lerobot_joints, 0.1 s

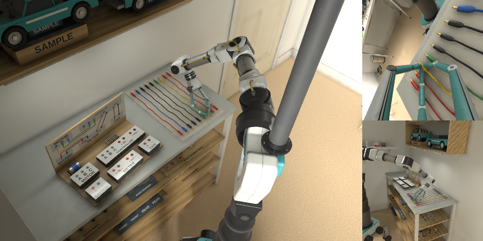R joints 67 83 -103 75 114 -93 21, 200 -615 823, -54 39 -75, 61 -44 -67, 6, tips 0 -9 199, 9 3 197, -9 3 197. Torso joints 416. Base. Camera 180 654 2107, 9 -67 -73, -98 -17 4
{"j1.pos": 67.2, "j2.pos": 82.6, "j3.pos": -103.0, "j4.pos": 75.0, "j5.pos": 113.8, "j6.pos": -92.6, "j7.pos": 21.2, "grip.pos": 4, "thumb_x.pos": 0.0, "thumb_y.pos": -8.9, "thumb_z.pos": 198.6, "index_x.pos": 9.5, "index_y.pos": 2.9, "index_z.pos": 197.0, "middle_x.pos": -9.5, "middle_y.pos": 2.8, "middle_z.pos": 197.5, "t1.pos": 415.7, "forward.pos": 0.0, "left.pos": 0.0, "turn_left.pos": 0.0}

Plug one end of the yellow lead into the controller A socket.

{"j1.pos": 67.8, "j2.pos": 94.1, "j3.pos": -102.1, "j4.pos": 93.7, "j5.pos": 107.7, "j6.pos": -83.7, "j7.pos": 28.7, "grip.pos": 0, "thumb_x.pos": 0.0, "thumb_y.pos": -7.5, "thumb_z.pos": 198.9, "index_x.pos": -2.6, "index_y.pos": 0.0, "index_z.pos": 192.3, "middle_x.pos": 3.4, "middle_y.pos": -0.1, "middle_z.pos": 192.6, "t1.pos": 415.8, "forward.pos": 0.1, "left.pos": 0.0, "turn_left.pos": 0.0}
